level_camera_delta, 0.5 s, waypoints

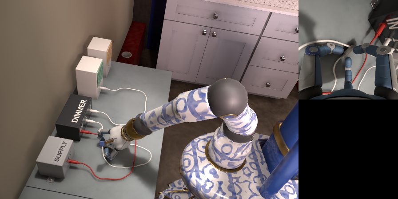R -71 896 644, -52 83 22, -3 -28 96, 27, tips 0 -21 132, 19 11 132, -18 11 132. Base. Camera 904, 8 70 71, 99 -11 0

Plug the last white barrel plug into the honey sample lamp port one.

R502505499500499500492t500505500i496498500m504498500 B500500500
